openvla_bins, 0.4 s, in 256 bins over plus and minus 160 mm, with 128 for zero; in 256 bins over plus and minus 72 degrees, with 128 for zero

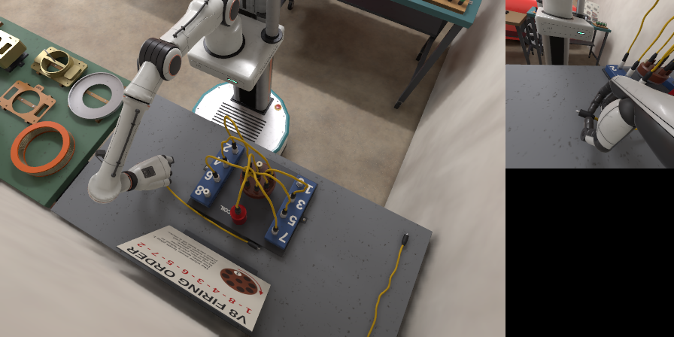R -363 0 1183, -15 6 99, 91 -39 16, 1, tips 25 50 154, 26 81 156, 9 64 88, -15 62 79, -31 60 72. Base. Camera 1129, -1 -37 -93

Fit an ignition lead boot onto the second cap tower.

127 120 128 128 133 141 0 129 130 127 128 126 127 128 128 128 128 128 128 128 128 128 128 128 128
